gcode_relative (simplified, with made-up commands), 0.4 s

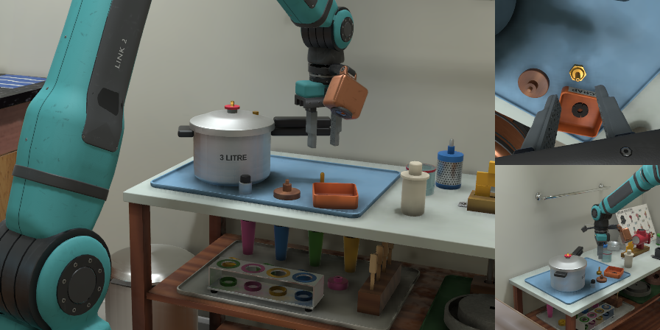R 701 -302 111, 0 0 -100, 57 -82 0, 41. Camera -851 -455 488, 95 19 -27, 20 -98 1

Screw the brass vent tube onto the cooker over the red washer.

G91 G1 X-0.2 Y0.3 Z-15.8 A0.0 B0.0 C-16.8 S40.7
